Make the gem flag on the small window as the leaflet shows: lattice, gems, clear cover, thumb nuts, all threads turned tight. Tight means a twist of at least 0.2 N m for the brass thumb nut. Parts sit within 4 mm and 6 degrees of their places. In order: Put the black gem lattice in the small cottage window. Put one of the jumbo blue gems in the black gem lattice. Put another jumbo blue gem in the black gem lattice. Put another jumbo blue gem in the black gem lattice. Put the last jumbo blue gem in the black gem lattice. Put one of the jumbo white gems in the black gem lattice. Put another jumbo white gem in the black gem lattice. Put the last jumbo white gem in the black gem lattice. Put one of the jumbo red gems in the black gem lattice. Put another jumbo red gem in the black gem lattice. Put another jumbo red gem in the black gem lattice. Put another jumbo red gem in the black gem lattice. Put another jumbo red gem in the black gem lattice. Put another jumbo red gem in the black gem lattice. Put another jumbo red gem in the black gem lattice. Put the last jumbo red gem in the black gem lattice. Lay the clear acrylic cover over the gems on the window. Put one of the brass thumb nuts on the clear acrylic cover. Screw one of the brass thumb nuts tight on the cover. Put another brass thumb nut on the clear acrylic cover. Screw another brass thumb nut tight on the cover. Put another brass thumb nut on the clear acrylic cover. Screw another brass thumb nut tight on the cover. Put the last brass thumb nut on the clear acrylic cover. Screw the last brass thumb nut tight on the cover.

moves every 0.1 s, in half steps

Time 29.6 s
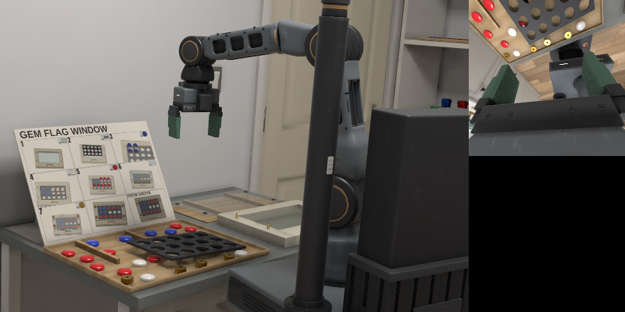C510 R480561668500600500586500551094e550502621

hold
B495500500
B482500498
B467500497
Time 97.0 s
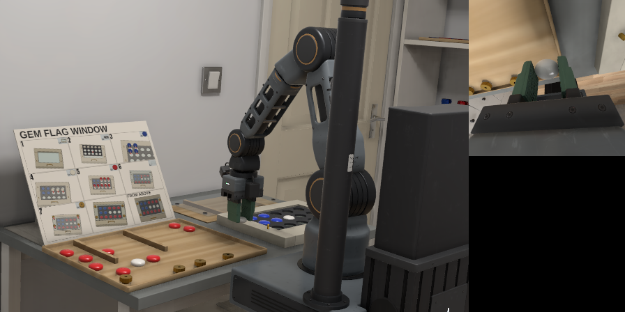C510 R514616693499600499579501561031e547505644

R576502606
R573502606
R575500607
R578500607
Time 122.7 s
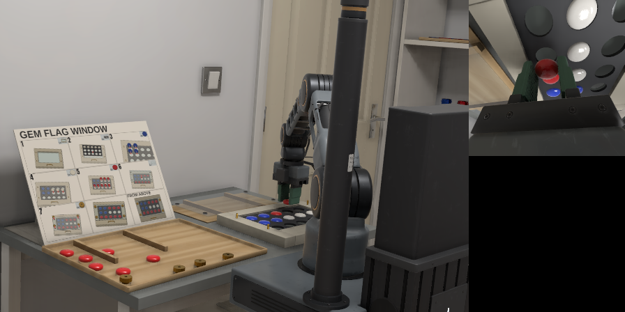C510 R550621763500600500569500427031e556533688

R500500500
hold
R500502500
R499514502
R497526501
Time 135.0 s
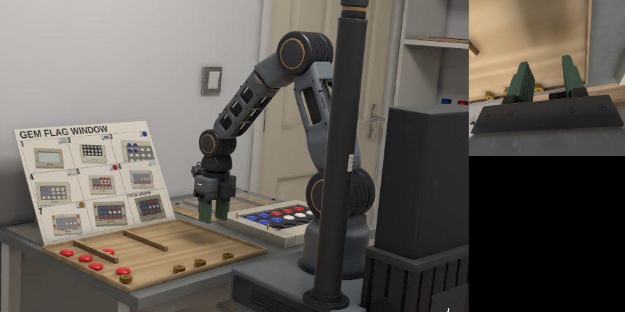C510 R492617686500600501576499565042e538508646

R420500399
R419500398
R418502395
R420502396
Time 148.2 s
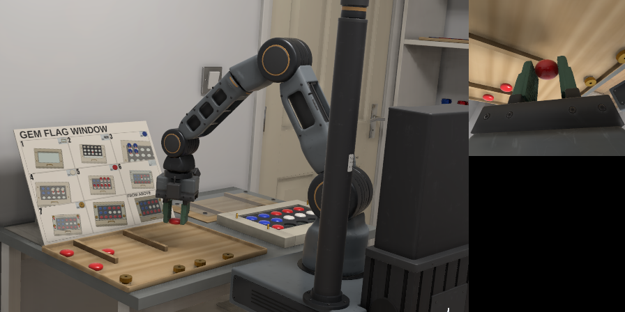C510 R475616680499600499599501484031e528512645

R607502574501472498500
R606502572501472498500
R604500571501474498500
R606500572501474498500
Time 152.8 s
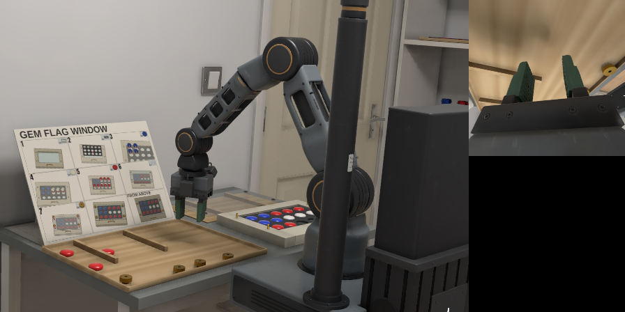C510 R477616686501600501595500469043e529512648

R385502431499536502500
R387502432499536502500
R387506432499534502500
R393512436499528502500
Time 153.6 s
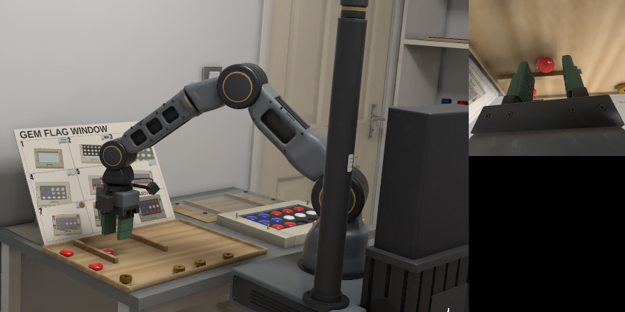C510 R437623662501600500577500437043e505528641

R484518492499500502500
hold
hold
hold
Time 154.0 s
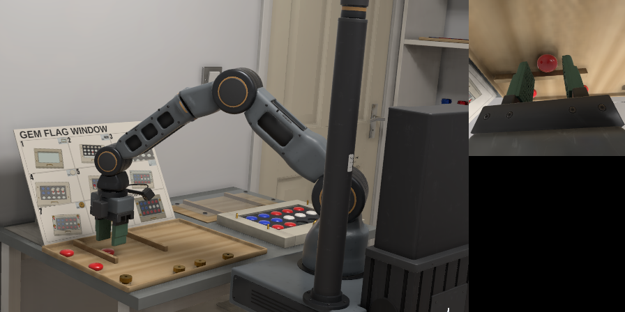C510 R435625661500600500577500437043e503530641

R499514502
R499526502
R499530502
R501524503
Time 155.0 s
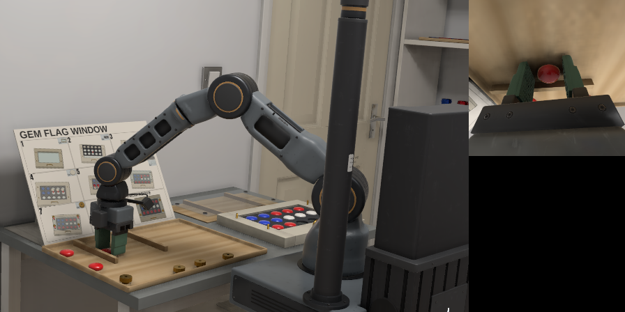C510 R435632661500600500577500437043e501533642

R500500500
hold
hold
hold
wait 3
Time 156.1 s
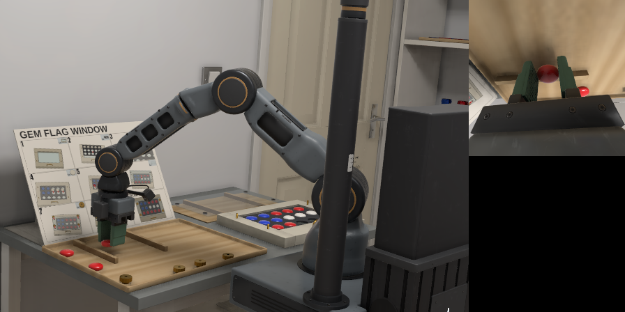C510 R436624662500600500577500437031e504529641

R556446535
R587472553
R606490568500502500500
R611496571
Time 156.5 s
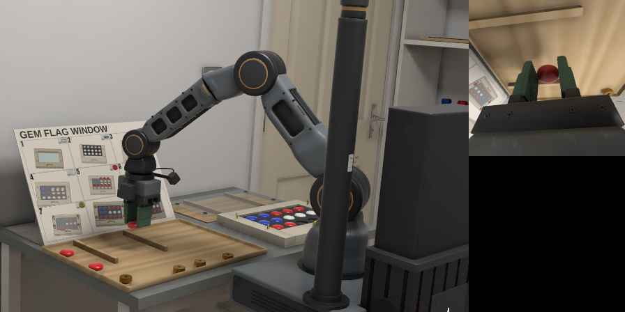C510 R452617672499600500576501436031e517519644

R613500572501504498500
R614500574
R614500574
R616500572500502500500
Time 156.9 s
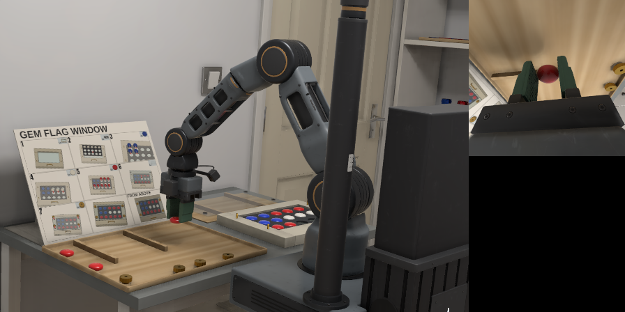C510 R476616687499600500575501434031e529512648

R614500574
R613500572501502498500
R614500574501504498500
R614502574
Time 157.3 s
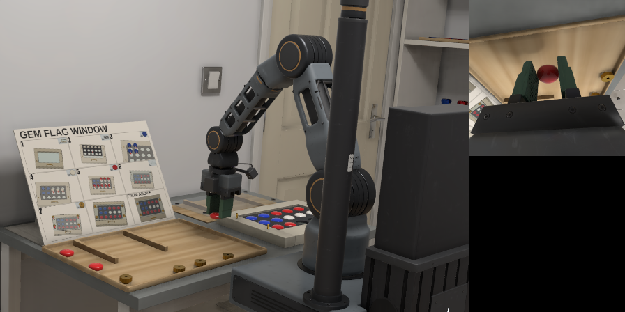C510 R501616702499600500574501432031e540510652

R614500574501502498500
R613500572501502498500
R612500574501502498500
R613502575499502497500
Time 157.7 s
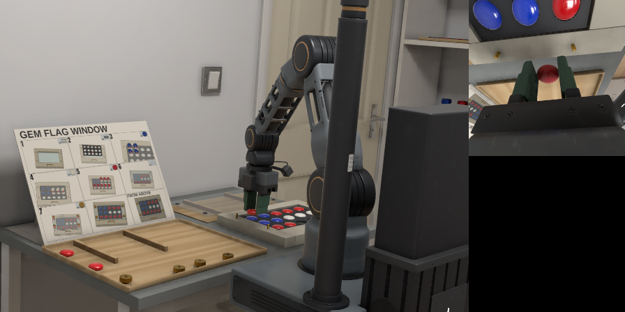C510 R526616717499600500573501431031e549510658

R615502576501502498500
R614502574501502498500
R604508567501502498500
R590516560501502498500
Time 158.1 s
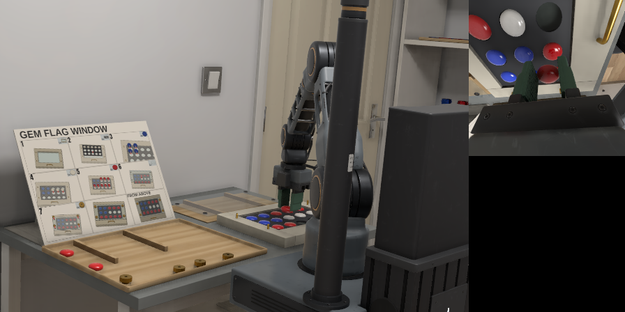C510 R550617732499600500571501430031e557513667

R565522543
R540522527
R517514514
R506504506
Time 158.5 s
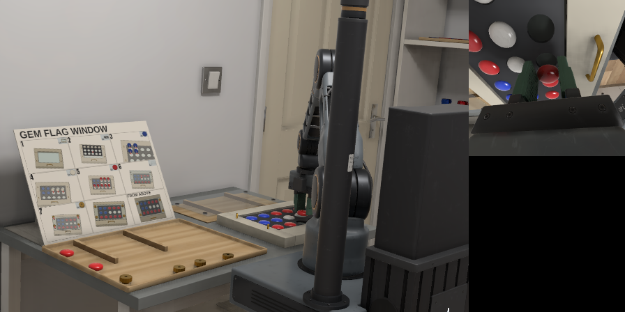C510 R560621738500600500571500430031e560517672

hold
R500500500
R499502502
R499514502
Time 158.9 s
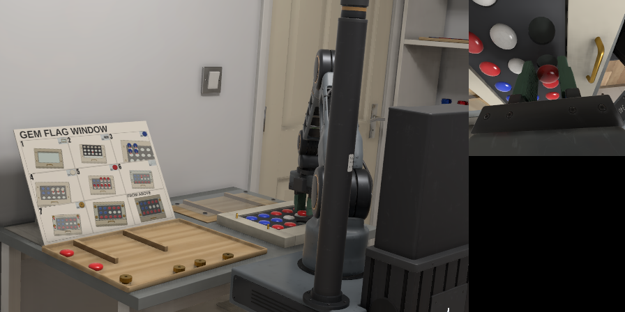C510 R560621738500600500571500430031e560517673

R499526502
R499530502
R499524502500500500510
R499512502500500500505
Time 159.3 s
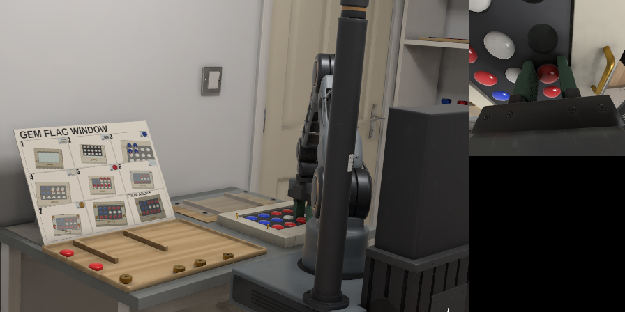C510 R560627739500600500571500430031e560520676

R500504500
hold
hold
hold
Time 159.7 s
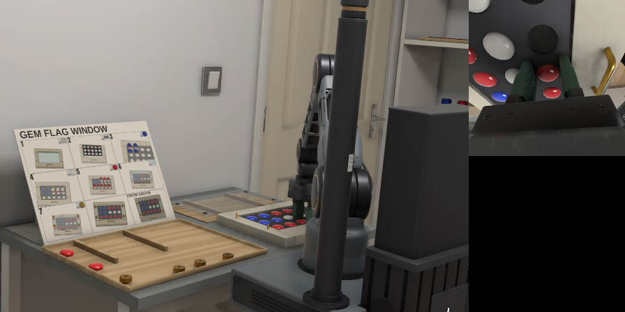C510 R560627739500600500571500430036e560520676

hold
hold
R498486499
R495468497
R481452485
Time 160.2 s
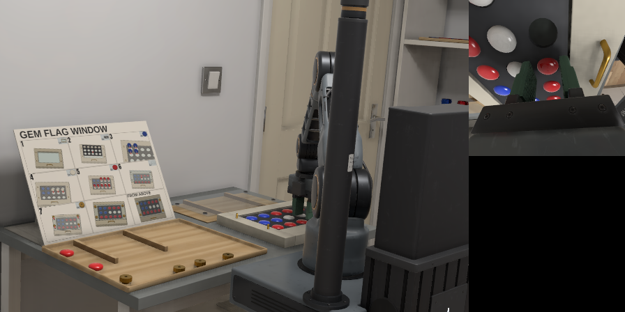C510 R559623738500600500571500430036e560519674

R462448467
R436464445500498500500
R415486429
R406498421498498499500
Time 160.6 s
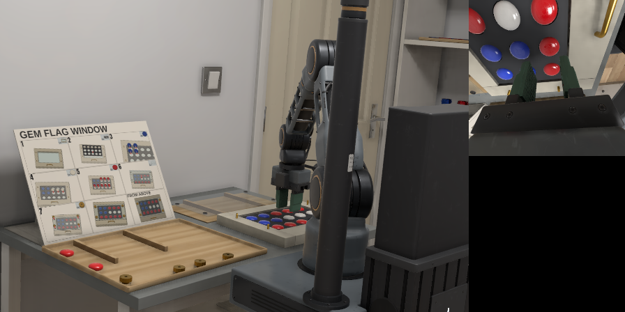C510 R544616726500600500572500430036e555512664

R404500420499498502507
R404500420499496502500
R404500420
R403500419
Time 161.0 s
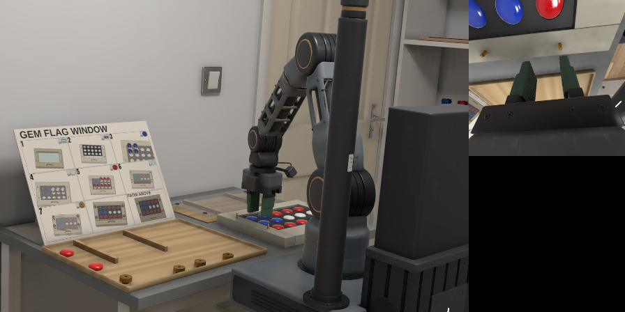C510 R523616709500600500573500432036e549508654

R403500419499498502500
R401500418
R403500419499498502500
R403500419500496500500
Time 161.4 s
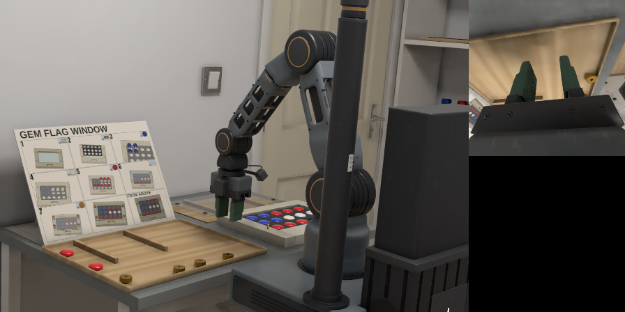C510 R502616692500600500574500433041e543507647

R400500419
R402502420499498502500
R402502420499498502500
R402500420499498502500
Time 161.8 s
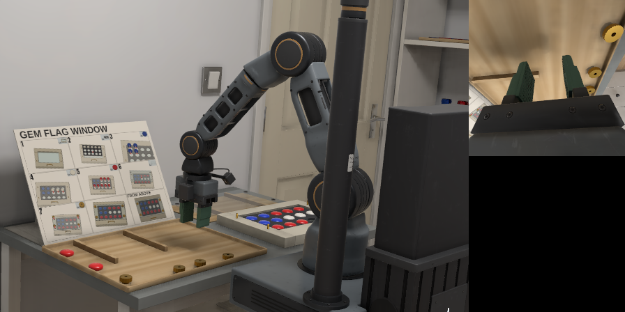C510 R481616675500600501576500435043e535508642

R402500420497496501500
R401500418
R401500418499498502500
R400500419499498502500
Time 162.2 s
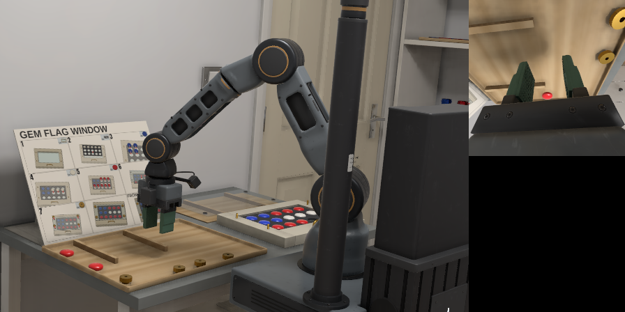C510 R460616657500600500577500436043e524512638

R402502420499498502500
R405508423499498502500
R410514426
R424526440500498500500
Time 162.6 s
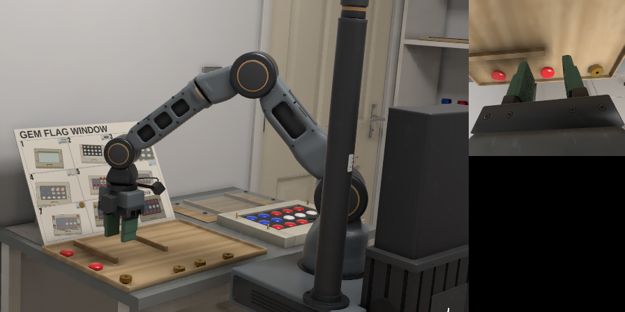C510 R440618642500600500578500437043e511520632

R438538452
R457538467
R473530480
R487516491
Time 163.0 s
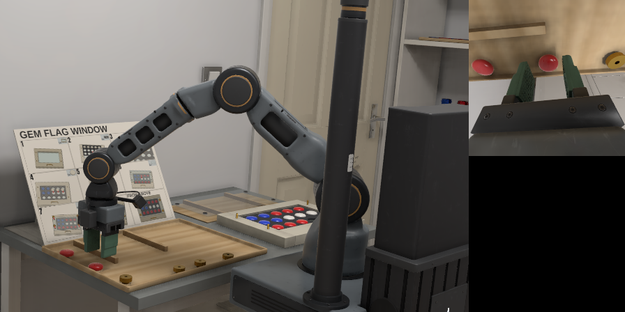C510 R432625635501600500578500438043e503528629

hold
hold
hold
R500514500
R501528498
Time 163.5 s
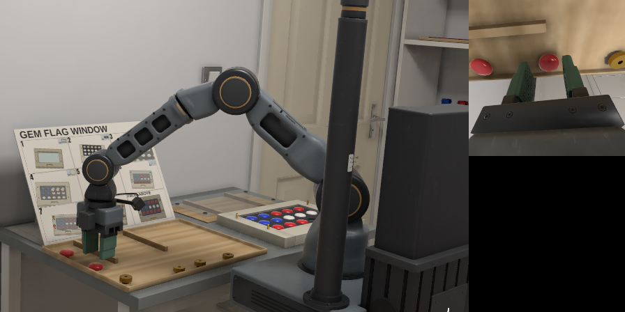C510 R432626635500600500578500438043e502529629

R503532499
R503526499
R500516500
hold
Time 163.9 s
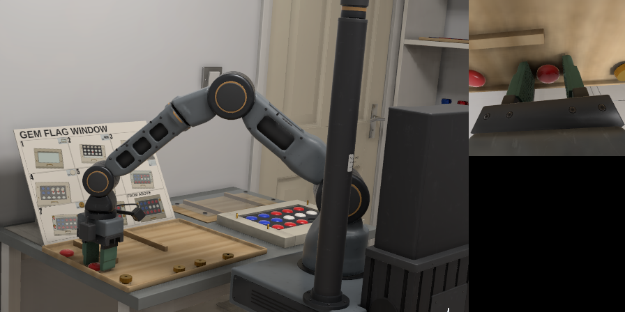C510 R432632635500600500578500438043e500531629

R500500500
R500498500499500502483
R500500500
hold
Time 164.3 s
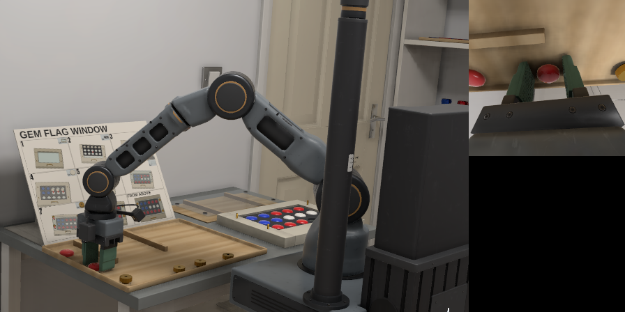C510 R432632635500600499578500438043e500531629

hold
hold
hold
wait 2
R500484500
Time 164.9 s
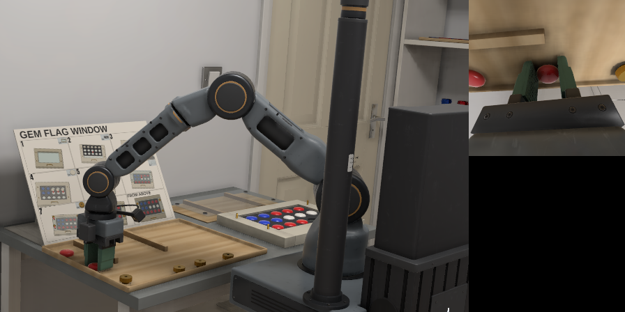C510 R432632635500600499578500438031e500531629

R502466501
R507442504
R517432514
R542442535
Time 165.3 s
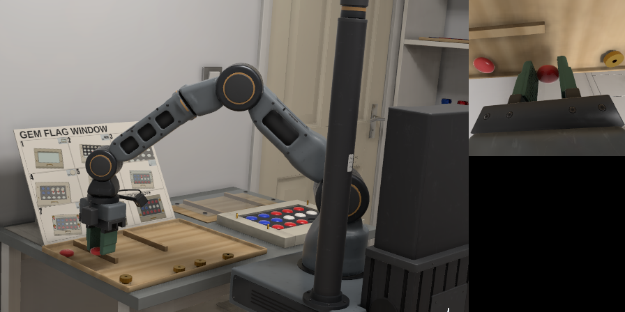C510 R434621636499600500578500438031e505525630

R566464556501502498500
R584484572501504498500
R594496579500504500500
R599500582500504500500
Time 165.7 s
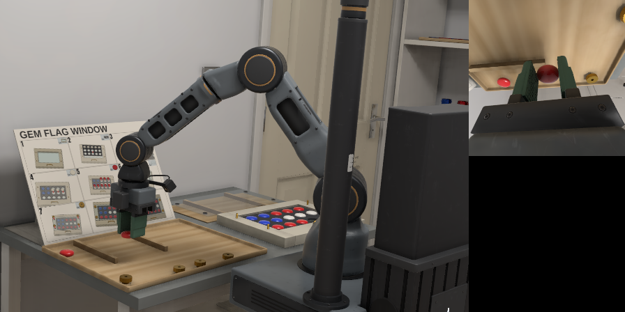C510 R451616650499600500577500436031e517516635

R599500582
R596500583501504498500
R596500583501504498500
R599500582501504498500
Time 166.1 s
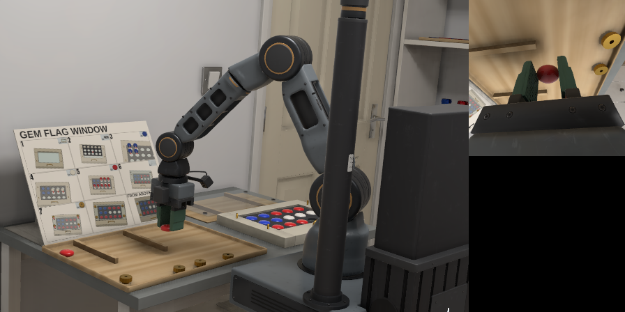C510 R472616668499600500575500434031e529510640

R597500581501504498500
R598500584
R598500584500504500500
R596500583
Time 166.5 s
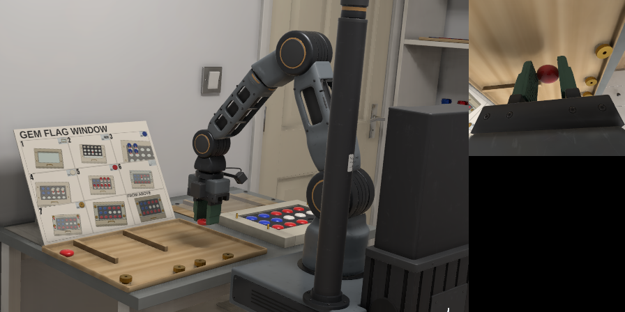C510 R493616685499600499573500432031e539507645

R596500583501504498500
R598502584
R596502583501504498500
R596500583501504498500
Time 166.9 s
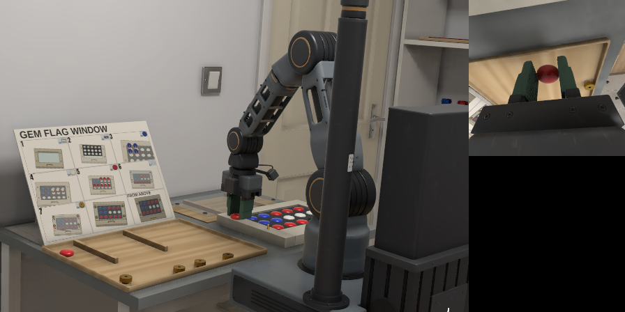C510 R514616702499600499571500430031e546507650

R598500584501504498500
R598500584501504498500
R598500584
R598500584501504498500
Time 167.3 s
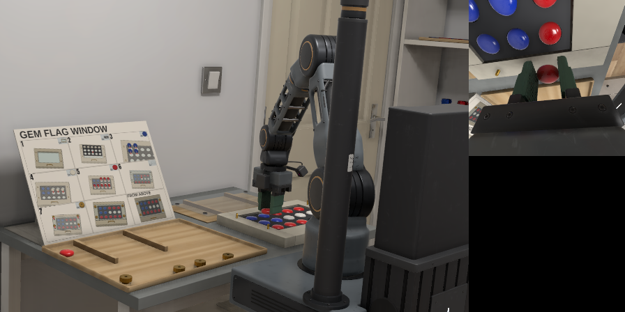C510 R535616719499600499569500428031e552510659

R598502584
R598502587501504498500
R595502585
R587510575501502498500
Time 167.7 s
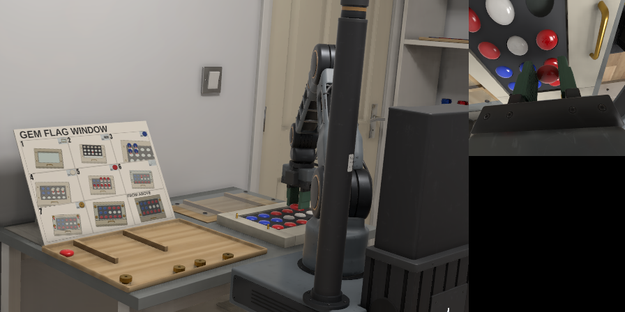C510 R556616737500600500567500426031e559515669

R573518563501502498500
R553522547
R531520530
R514512514
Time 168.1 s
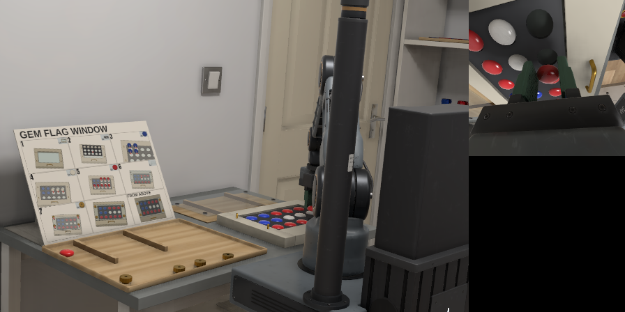C510 R568620746500600500567500426031e564521677

hold
hold
hold
R500516500
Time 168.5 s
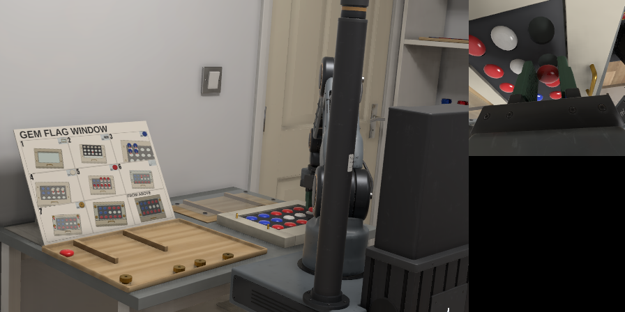C510 R569621747500600500567500426031e564522678

R498530499501502503500
R498532499
R501524498500500500510
R500514500500500500505
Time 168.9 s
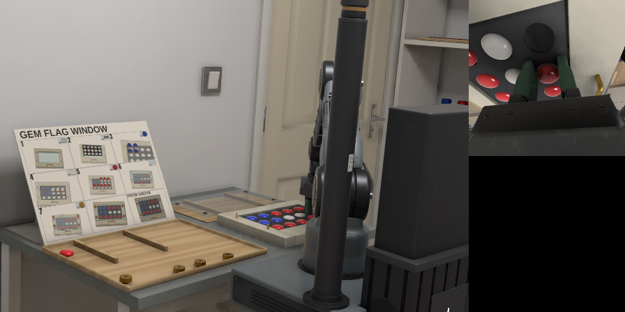C510 R569627747500600500566500425031e564524680

R500504500500500500500
R500500500
hold
hold
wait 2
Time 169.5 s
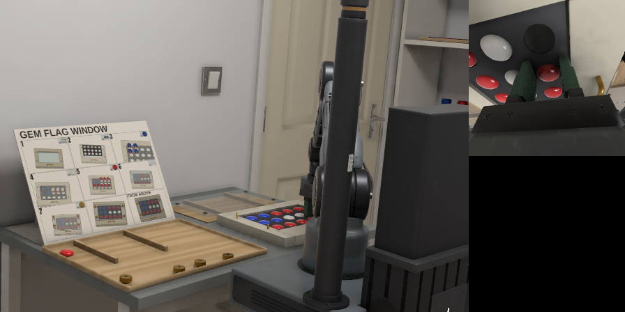C510 R569627747500600500566500425036e564525681

R498484499
R495466497
R477450487
R456448473500498500500
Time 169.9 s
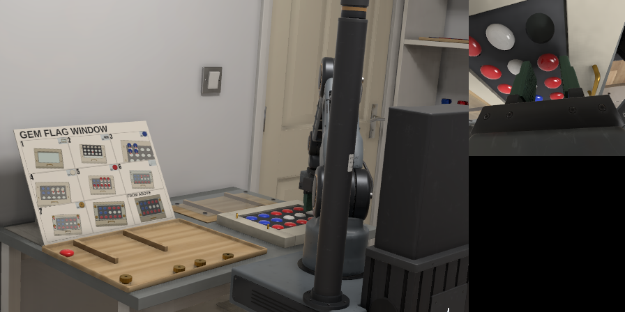C510 R567621746499600500566500425036e563521677

R426464456
R404486441500498500500
R392498435
R390500434500496500507
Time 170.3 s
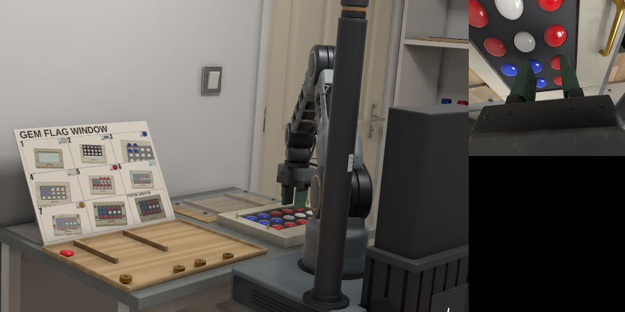C510 R547616735500600501567501426036e556514668

R390500434
R389500431497496501500
R389500431
R388500433499498502500
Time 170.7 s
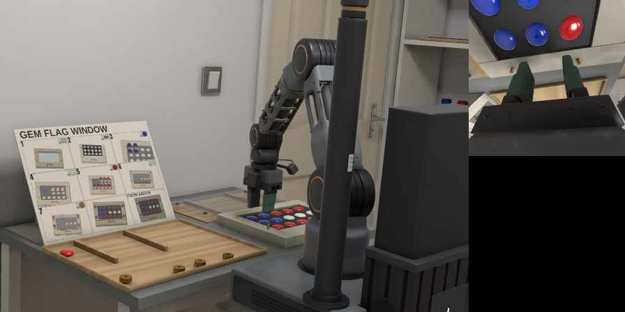C510 R524616720500600500569500428043e547511660

R390502434500498500500
R390502434500496500500
R388500433499496502500
R388500433
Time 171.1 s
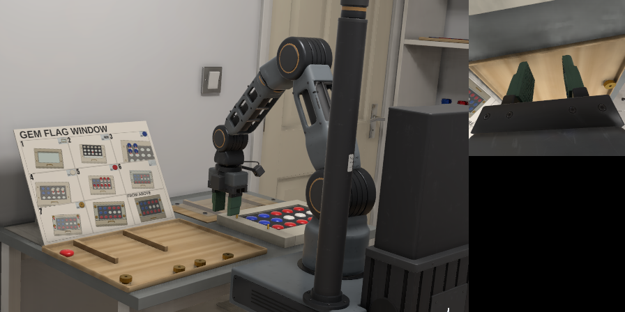C510 R500616707500600500571500430043e538511655

R390500434499498502500
R387502435499496502500
R387500435
R390502434500498500500
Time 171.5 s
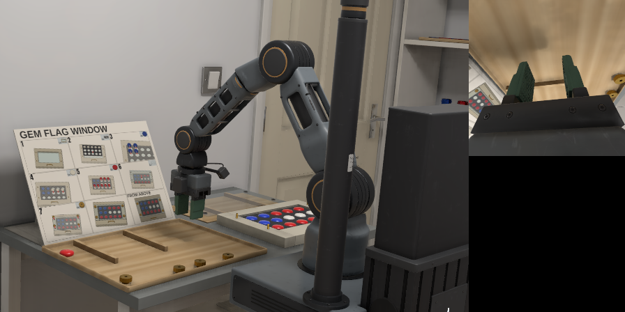C510 R476616693500600500572500431043e528514651

R387500435500496500500
R387500435
R387502435499498502500
R388502433499498502500
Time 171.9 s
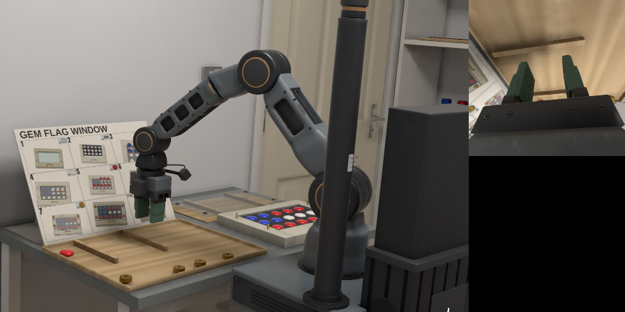C510 R452616679501600500574500433043e516520647

R388502433499496502500
R388502433
R392506438499498502500
R398512440499498502500
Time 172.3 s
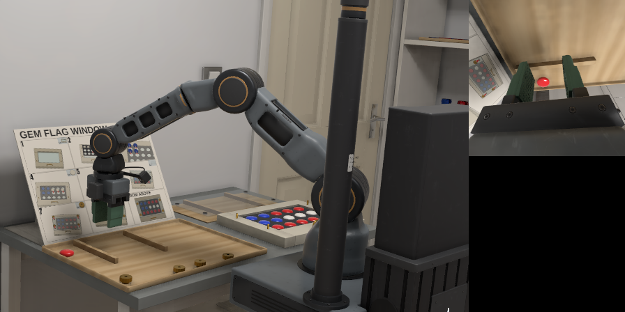C510 R429617665500600500575500434043e502532642

R414528448
R431538459502498501500
R452538475
R469530485
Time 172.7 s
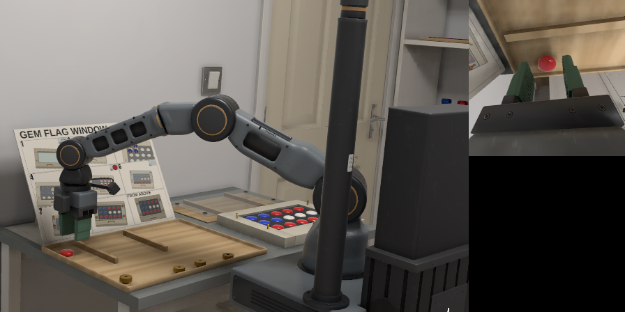C510 R413623656501600501576500435043e492546639

R486518493499500502500
hold
hold
hold
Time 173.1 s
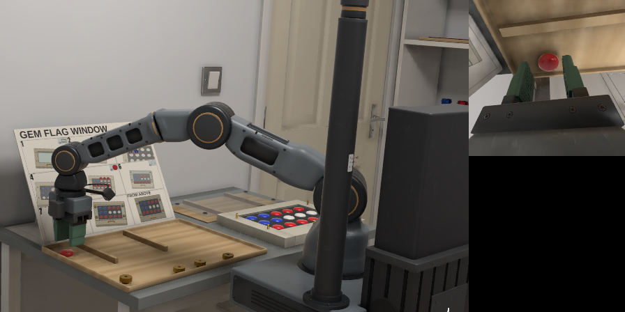C510 R412625655500600500576500435043e491549639

R502514501
R503526502
R503532502
R502526501
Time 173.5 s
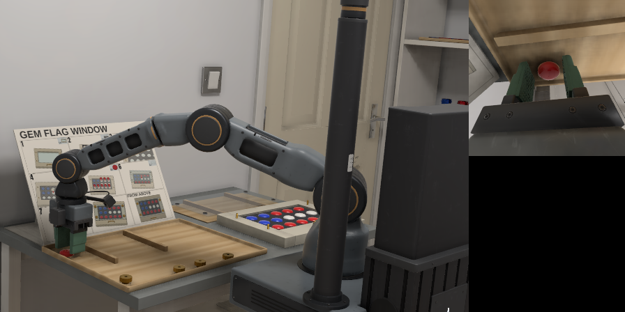C510 R412631655500600500576500435043e490551639

R500514500
hold
hold
R500500500500500500483
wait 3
